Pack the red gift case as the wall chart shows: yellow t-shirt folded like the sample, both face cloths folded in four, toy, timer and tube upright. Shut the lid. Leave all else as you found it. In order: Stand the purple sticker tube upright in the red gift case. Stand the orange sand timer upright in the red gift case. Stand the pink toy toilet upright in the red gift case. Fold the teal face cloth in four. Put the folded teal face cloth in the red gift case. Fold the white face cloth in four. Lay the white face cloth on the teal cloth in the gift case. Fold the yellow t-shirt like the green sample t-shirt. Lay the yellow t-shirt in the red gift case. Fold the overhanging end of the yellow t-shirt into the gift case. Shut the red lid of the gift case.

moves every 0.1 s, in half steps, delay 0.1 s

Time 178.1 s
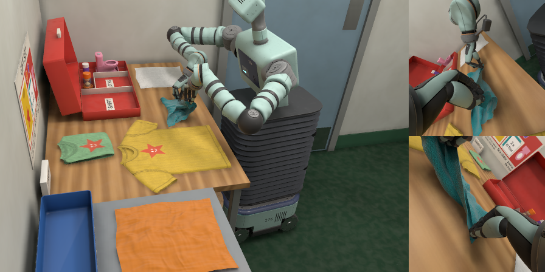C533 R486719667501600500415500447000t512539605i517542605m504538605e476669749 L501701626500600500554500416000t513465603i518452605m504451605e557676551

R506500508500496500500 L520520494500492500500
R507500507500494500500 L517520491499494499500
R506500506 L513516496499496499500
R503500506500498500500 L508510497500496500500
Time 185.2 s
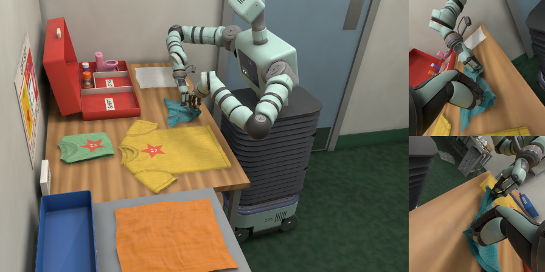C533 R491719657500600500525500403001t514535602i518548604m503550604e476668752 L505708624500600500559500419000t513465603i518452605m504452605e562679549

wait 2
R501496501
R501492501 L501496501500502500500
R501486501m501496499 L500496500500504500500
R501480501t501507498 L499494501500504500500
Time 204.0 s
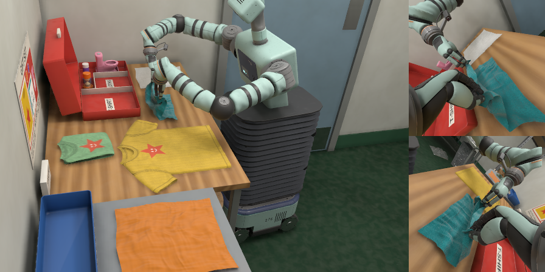C533 R457699668500600500520500402000t513535603i517546605m504544604e479656758 L467701633500600500536500407000t513465603i518452605m504453605e532676572

R524518507 L524516507
R523520506 L524518507
R523520506 L523520506
R523520506 L521520504
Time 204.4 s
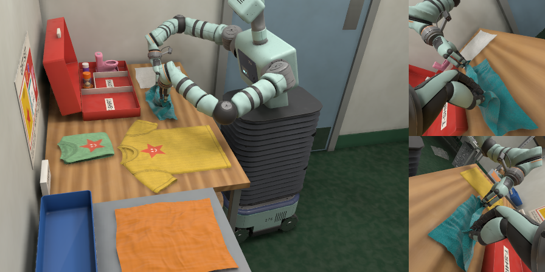C533 R462703669500600500520500402000t513535603i517546605m504544604e480658761 L472706635500600500536500407000t513465603i518452605m504453605e535680570

R520518506 L520518506
R516514504 L516514504
R510508501 L510508501
R506502500
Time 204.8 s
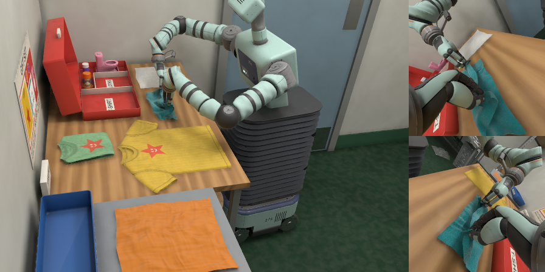C533 R465708670500600500520500402000t513535603i517546605m504544604e481660762 L475710636500600500536500407000t513465603i518452605m504453605e537682569

hold
L503498500
hold
R503494500 L503496500
R501488499 L500488500
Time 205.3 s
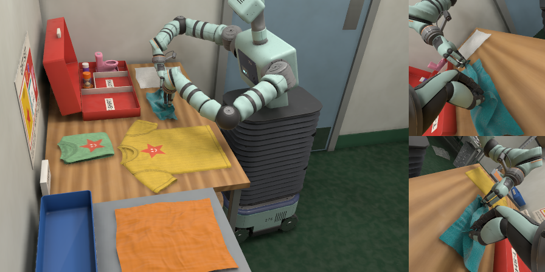C533 R466708670500600500520500402000t513535603i517546605m504544604e481660762 L476711636501600500536500407000t513465603i518452605m504453605e537683569

R500478497 L499476499
R499460496 L499460499
R499446493 L499446499
R500438494 L499438499
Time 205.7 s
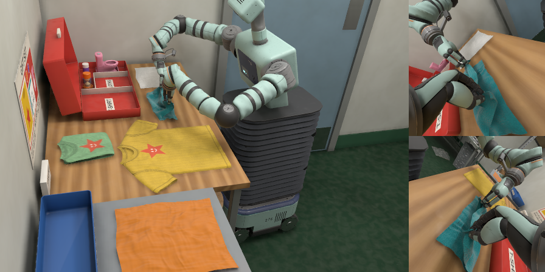C533 R465702670500600500520500402000t513535603i517546605m504544604e480656761 L475705636501600500536500407000t513465603i518452605m504453605e535678569

R501436496 L500434497
R503434497 L503432500
R507432499 L504434501
R510432501 L507432501
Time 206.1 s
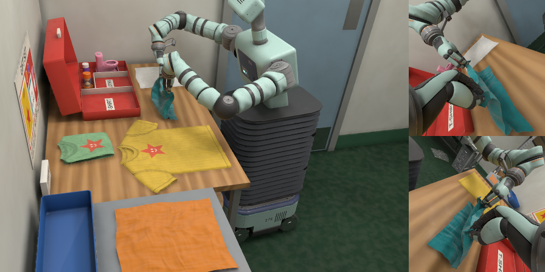C533 R465688669500600500520500402000t513535603i517546605m504544604e480650760 L475691636500600500536500407000t513465603i518452605m504453605e533668569

R511432503 L510432501
R513434504 L514434503
R516438504e506466497 L517436503
R518444504e506470497 L520442506e497472503
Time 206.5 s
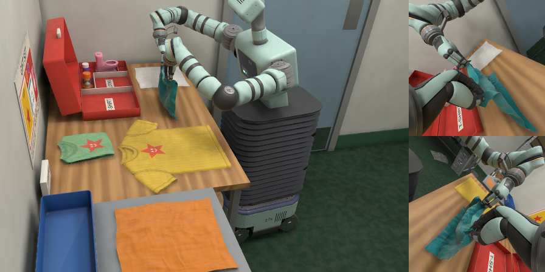C533 R467674670500600500520500402000t513535603i517546605m504544604e482643760 L477676636500600500536500407000t513465603i518452605m504453605e532659568

R524446507 L524446507
R535450510 L534450508
R545450511 L544450512
R554454514 L554454514
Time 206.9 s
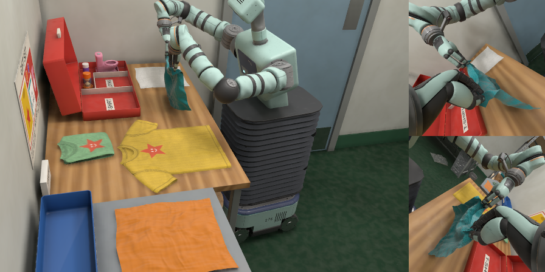C533 R473663671500600500520500402000t513535603i517546605m504544604e484638762 L483665638500600500536500407000t513465603i518452605m504453605e534652567

R558460515 L559460517
R558472518 L559472517
R557484517 L558484515
R558496515 L557494517
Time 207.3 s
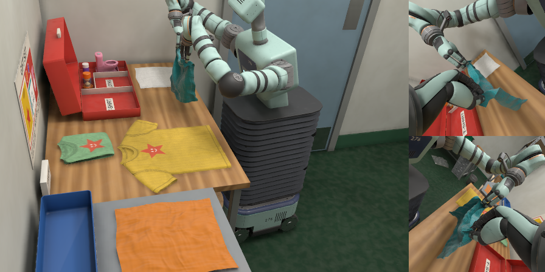C533 R486656675499600500520500402000t513535603i517546605m504544604e488634766 L495658642500600500536500407000t513465603i518452605m504453605e537646565

R558502515 L558500515
R557506517 L558506515
R555510515 L555512515
R542512511 L541512513
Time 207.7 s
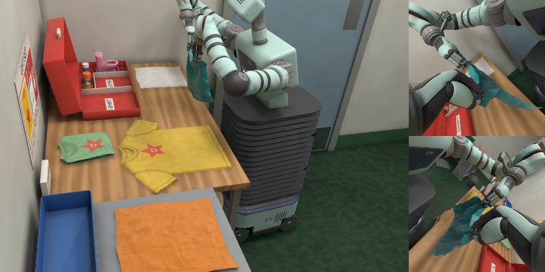C533 R498657679499600500520500402000t513535603i517546605m504544604e492633771 L508659645500600500536500407000t513465603i518452605m504453605e541645562

R527510507 L527508507
R513504504 L514504503
R504498501501500499500
hold
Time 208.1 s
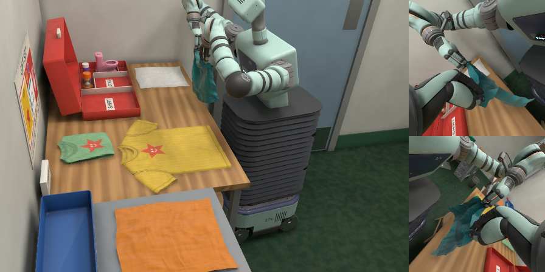C533 R503659680500600500520500402000t513535603i517546605m504544604e493633773 L513661647500600500536500407000t513465603i518452605m504453605e541645561

hold
hold
hold
hold
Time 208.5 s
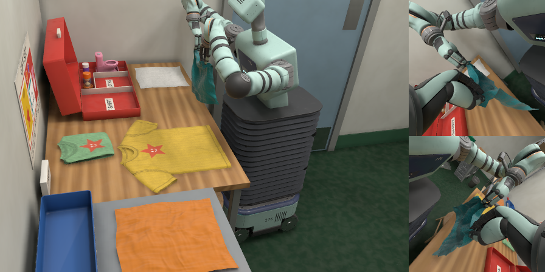C533 R503659680500600501520501402000t513535603i517546605m504544604e493633772 L512661647501600500536500407000t513465603i518452605m504453605e541645561

R501498499 L500498500
R493504499500498500500 L493504499
R480512497 L482510496500502500500
R462522496500496500500 L463522492500504500500
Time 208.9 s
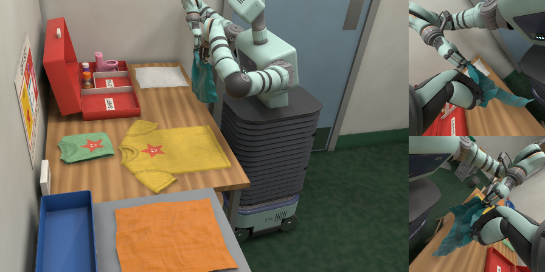C533 R501660680500600501520501402000t513535603i517546605m504544604e493634772 L511662646501600500536500407000t513465603i518452605m504453605e540647561

R445532493499494501500e487518493 L448534490500506500500e480548511
R439542490499494501500 L442540488501506501500
R441546489 L441544486500504503500
R443548486501498501500 L445548485499502501500
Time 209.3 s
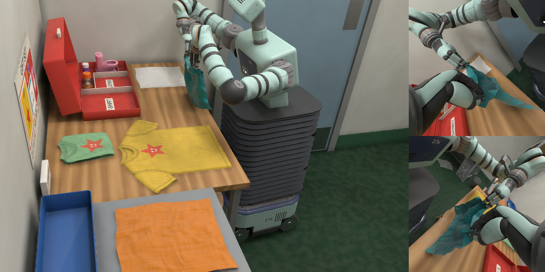C533 R490667678501600500524500403000t513535603i517546605m504544604e490637771 L501669644501600500532500405000t513465603i518452605m504453605e538655563

R445548485 L448548485
R446552483 L449552483
R448554482 L449554483
R448554482 L449554483
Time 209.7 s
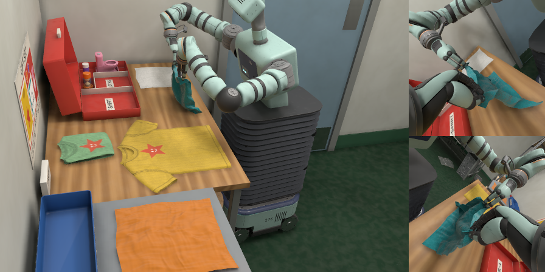C533 R477679675501600501525501403000t513535603i517546605m504544604e485644767 L488681641501600500531500405000t513465603i518452605m504453605e535664566

R448554482 L449552483
R448554482 L448552482
R448554482 L448552482
R448552482 L446550483
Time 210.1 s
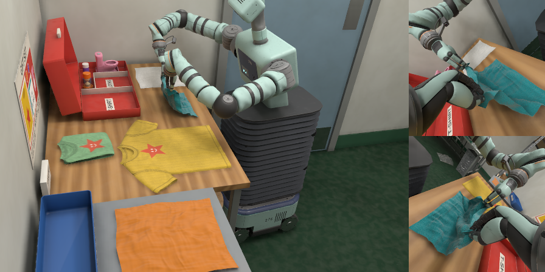C533 R463694671501600501525501403000t513535603i517546605m504544604e480654760 L474695637501600500531500405000t513465603i518452605m504453605e532674571

R448552482 L446548483
R446552483e484532462 L446548483
R446550483 L445546485
R449550483 L446544483
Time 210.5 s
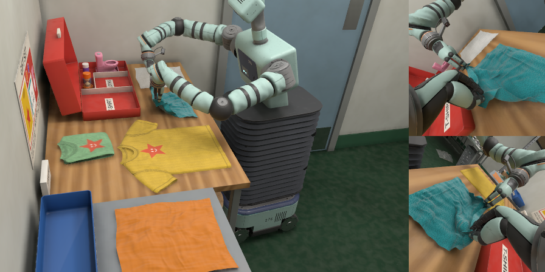C533 R451706667501600501525501403000t513535603i517546605m504544604e476662752 L461707633501600500531500405000t513465603i518452605m504453605e528678578

R453546485 L450540485
R466532489 L463528489
R480518492 L479516493
R493506496 L491504497
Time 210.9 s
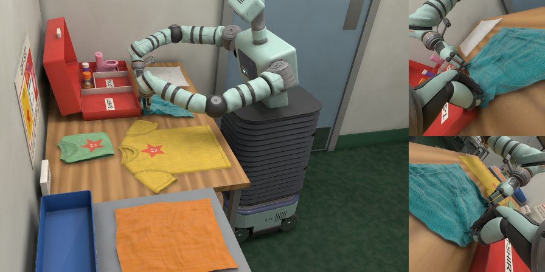C533 R441716665501600501525501403000t513535603i517546605m504544604e475667745 L451716630501600500531500405000t513465603i518452605m504453605e525680586

hold
hold
hold
hold
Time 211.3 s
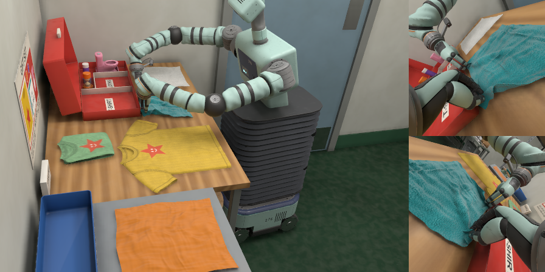C533 R441717664500600501525501403000t513535603i517546605m504544604e475668745 L450717630501600500531500405000t513465603i518452605m504453605e524680586

hold
R503502500 L506502500
R503506500 L506508500
R504506499 L506508500
R506504500 L506504500
R506504500t501506498i500495498m500501500 L506500494t500496498i500505498m499501499
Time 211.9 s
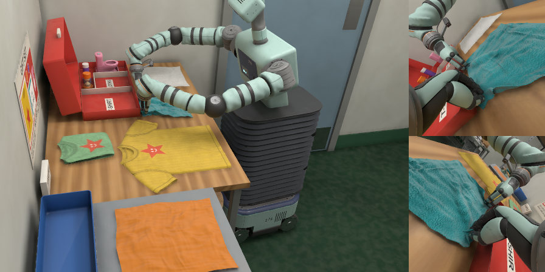C533 R441718664500600501525501403000t513535603i517546605m504544604e475669745 L451718630501600500531500405000t513465603i518452605m504453605e525681586

Rt500499500i500499499m500503501 L506498489t500503501i500500499m499498500
R503502497t500490501i500507500m500509501 L507498487t499510502i500494501m500493501
Rt500493501i500503500m500505501 L507498487t499509502i500496501m500496501
R503498497t500487501i500510500m500510501 L506498486t499511501i500492501m500491501
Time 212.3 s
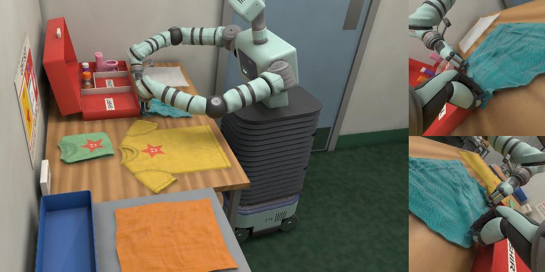C533 R441719664500600501525501403005t513532603i517548605m504549604e475669745 L452719628500600500531500405007t513469604i518450605m503449605e526681584

R503498497t500491501i500507501m500506501 L506498486t500506500i500497500m500496500
R504500496t500486500i500513500m500510500 L507498487t500511500i500492500m500491500
Rt500491500i500508500m500506500 L507498487t500506500i500497500m500496500
R503498497t500487500i500513500m500510500 L506498486t500511500i500491500m500491500
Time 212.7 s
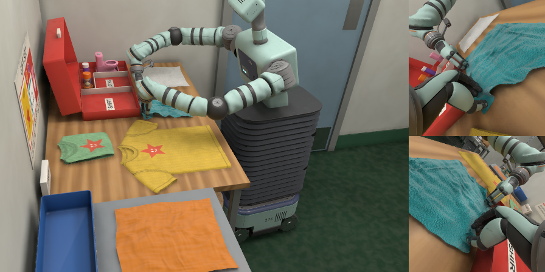C533 R441719663500600501525501403024t513521604i517557605m504558605e475669745 L453719625500600500531500405024t512479604i518443605m503442605e527682582

R503498497 L506498486t501507500i499495500m500495500
R504498496t499489500i501510500m500510500 L507498487t501510499i499491499m500492499
Rt499490500i501509500m500509500 L507498487t501506500
R503498497t499491500i501508500m500509500 L507498487t500503500i500492499m500493499
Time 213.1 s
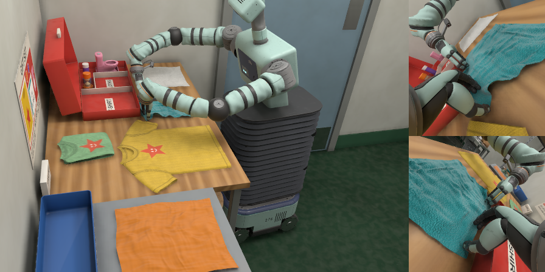C533 R442719663500600501525501403044t513510604i518568605m504567605e475669744 L453719622501600500531500405042t513488604i517434605m503433605e528682581

R503498497i500505500 L506496489t500499501i500498500
R504494499t500506500i499497500m500500501 L506492491i501501500m500498500
R504490499t501516499i499491500m500495500 L506488494t500498500i501501501m500498501
R506480500t501521499i499487500m500492500 L506480497t500493500i500504501m500502501
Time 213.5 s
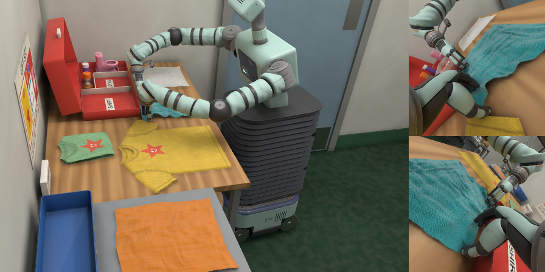C533 R442718662500600501525501403052t512507604i518572605m504572605e474669744 L454718620501600500531500405046t513489605i518431605m503428604e529682579

R507470501 L507472501t500502500i500500501m500503501
R513462504t500493501i500503501m500501501 L513462504
R516460504m500503500 L517458503
R511472503m500503500 L514470503m500501500
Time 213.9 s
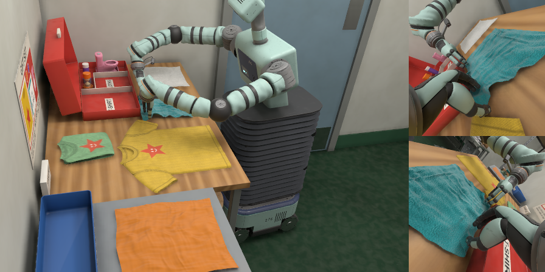C533 R443713663500600501525501403029t513522604i517562605m504566605e475666746 L455713620501600500531500405044t513488605i518432606m503430605e529680578

hold
hold
hold
R503496500
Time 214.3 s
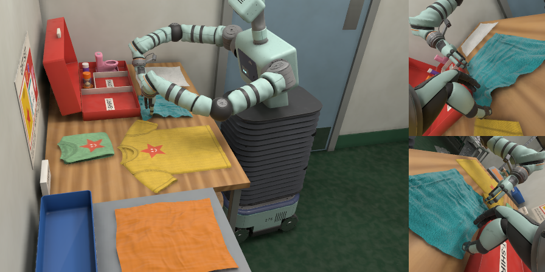C533 R444710663500600501525501403045t513511605i517568606m504569605e475664746 L457710620501600500531500405046t513490605i518432606m503431605e530678576

hold
R504496501500504500500 L503496500500498500500
R506496500500508500500 L504496501500492500500
R508496500500516500500 L509496503500484500500
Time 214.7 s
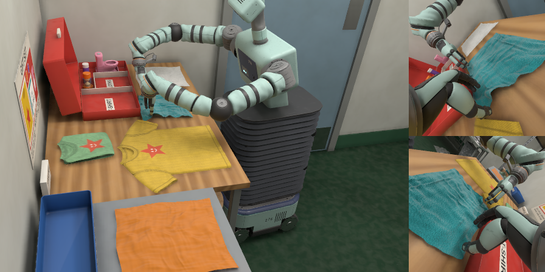C533 R444710663500600501523501403045t513510605i517568606m504569605e475664747 L457710621501600500533500405046t513490605i518432606m503431605e530678576

R511494500500526500500e504486516 L511494503501474501500
R514494503500532500500 L514494503501466501500
R517492503500536500500 L516494504500464500500
R516494501499536501500 L514494506500464500500
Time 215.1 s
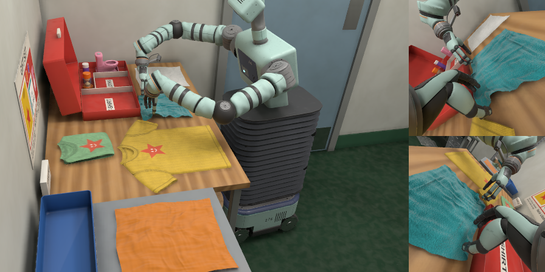C533 R446709663500600501502501400046t513510605i517568606m504569605e476660752 L459709621500600500552500415046t513490605i518432606m503431605e535679570

R514494503499536501500 L514494506500464500500
R517496503500538500500 L517496506500464500500
R517496503500538500500 L517496506500462500500
R517496503500536500500 L517496506500462500500
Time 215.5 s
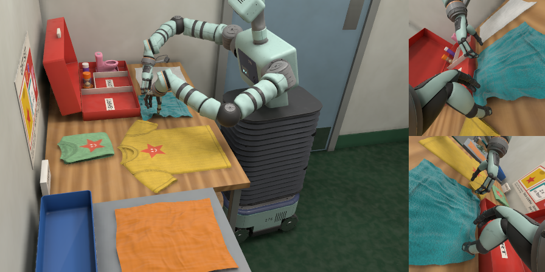C533 R450709664500600500474500404046t513510605i517568606m504569605e478656756 L462709622500600500574500433046t513490605i518432606m503431605e538678566

R517496503500536500500 L517496506500464500500
R517494503500538500500 L517496506500464500500
R518496504500538500500 L517496506500464500500
R518496504499538499500 L517498506503462500500
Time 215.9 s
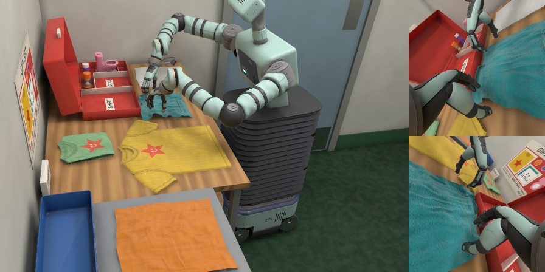C533 R453709665500600500448500415046t513510605i517568606m504569605e478654757 L465708624500600500590500456046t513490605i518432606m503431605e540677564

R518498504499538499500 L517496506500462500500
R518500504501536499500 L517498506500464500500
R518502504501536499500 L518502507500464500500
R520512503500536500500 L520512506500464500500
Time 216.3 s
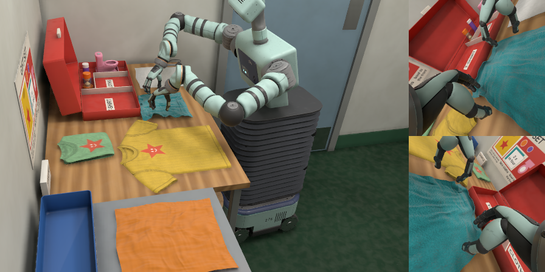C533 R457709666501600500426501433046t513510605i517568606m504569605e478653755 L468709625500600500599500483046t513490605i518432606m503431605e539675564

R520524503500536500500 L518522507500464500500
R516526504500530500500 L516526507500470500500
R511518503500520500500 L511520503500480500500
R509508503500512500500 L507508501500488500500
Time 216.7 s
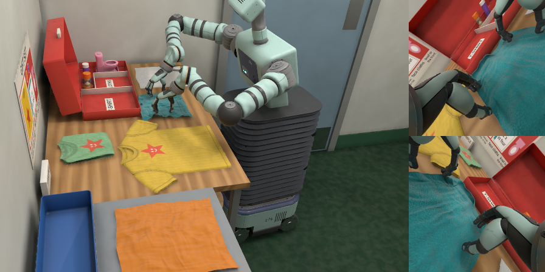C533 R460714666501600500412500453046t513510605i517568606m504569605e476655751 L472714626500600500600500507046t513490605i518432606m503431605e538677566

hold
R503498500 L504498501
hold
hold
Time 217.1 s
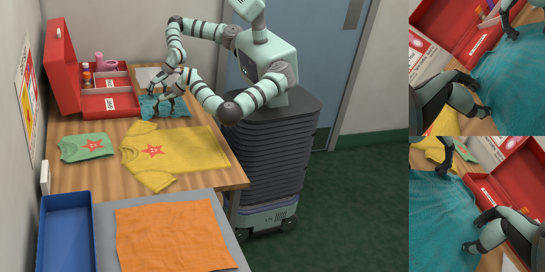C533 R460715667501600500410500456046t513510605i517568606m504569605e476656751 L472715626500600500599500511046t513490605i518432606m503431605e537677566

hold
hold
hold
R501498501
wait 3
R500496506 L499498504
R497498511 L497498509
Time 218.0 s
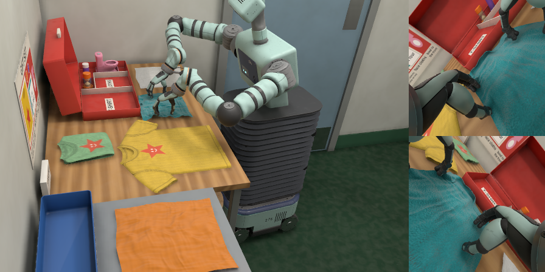C533 R460715667501600500410501456046t513510605i517568606m504569605e476656751 L472715626500600500599500511046t513490605i518432606m503431605e537678567

R496500518e504494510 L497500514
R494500523 L496502518
R494502517 L496504513
R497506509 L500506506
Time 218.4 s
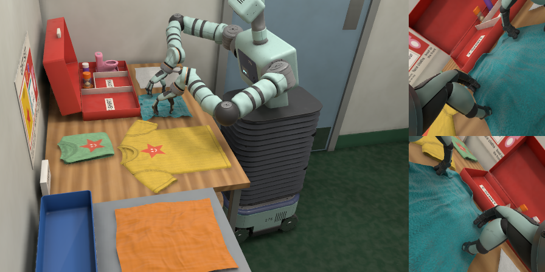C533 R458716671501600499410500456046t513510605i517568606m504569605e477655755 L471716630500600500599500511046t513490605i518432606m503431605e535679569

R501510504 L503508500
R501512501 L501510499
R501508499 L503508500
R503504500 L503504500
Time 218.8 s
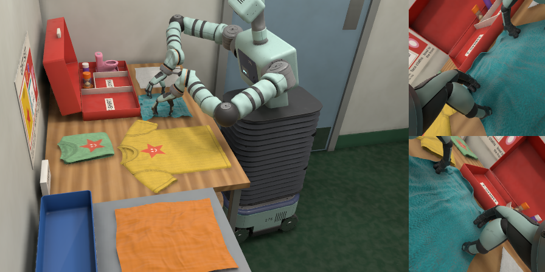C533 R458719672501600500410500456045t513510605i517568606m504568605e477656755 L471719630500600500599500511046t513490605i518431606m503431605e535680569

R503504500i501501499
Li500500499
hold
hold
Rt500502500i500498501 Lt500498500i500501500
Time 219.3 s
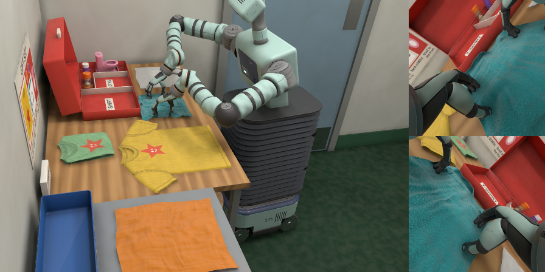C533 R458719672501600500410500456046t513510605i518569605m504568605e477656755 L471719630500600500599500511046t513490605i518431605m503431605e535680570

Rt500508499i500495500m500498500 Lt500492499i500505500m500503500
Rt501513499i499492500m500496500 Lt500487499i500508500m500504500
Rt501515498i499490499m500495500 Lt501485498i500509499m500506499
Rt501512498i500490499m500494500 Lt501488498i500508499m500507499
Rt500509499i500491499m500494500 Li500506499m500507499
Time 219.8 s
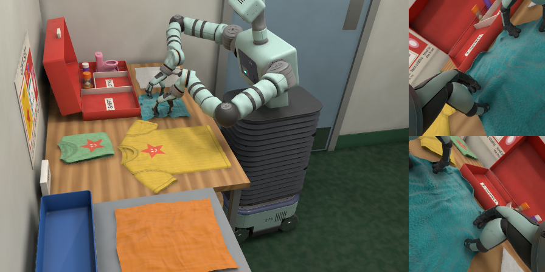C533 R458719671500600499410500456029t513522603i517562605m504565605e477657755 L471719630500600500599500511028t513478603i518440604m503435604e535680569

Rt500505499m500494500 Lt500495499i500505500m500505500
Rt500502500 Lt500498500m500504500
Rm500496500 Lt500498500i500503500m500503500
Rt500498501m500498500 Lt500497500i500504500m500504500
